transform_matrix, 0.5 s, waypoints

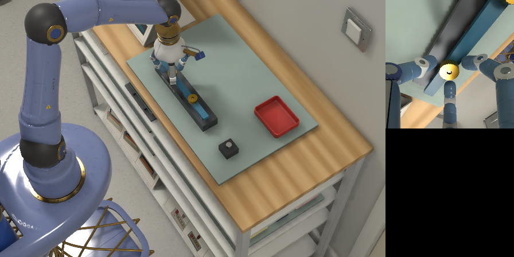R 486 29 938, -1 -1 -100, -100 3 1, 38, tips 0 -28 146, 23 13 146, -23 14 146. Base. Camera -114 -894 2412, 31 42 -85, 79 -62 -3
matrix: -0.034 -0.999 -0.007 0.486 -0.999 0.034 -0.006 0.029 0.006 0.007 -1.000 0.938; gripper: 0.038; thumb: 0.000 -0.028 0.146; index: 0.023 0.013 0.146; middle: -0.023 0.014 0.146
base: 0.000 0.000 0.000

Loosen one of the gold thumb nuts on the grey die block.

matrix: -0.030 -1.000 -0.007 0.487 -1.000 0.030 -0.004 0.029 0.004 0.007 -1.000 0.940; gripper: 0.025; thumb: 0.000 -0.017 0.146; index: 0.017 0.010 0.147; middle: -0.017 0.010 0.146
